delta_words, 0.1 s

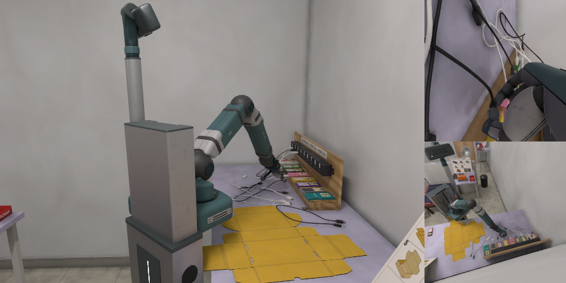R 382 537 1504, 69 72 6, -7 -2 100, 0, tips 18 37 106, 18 58 108, 7 45 63. Base. Camera 580, -1 20 98, 100 3 0

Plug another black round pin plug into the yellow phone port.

R right 12 down 2 cw 1t501509495i502491494m500500500 B500500500
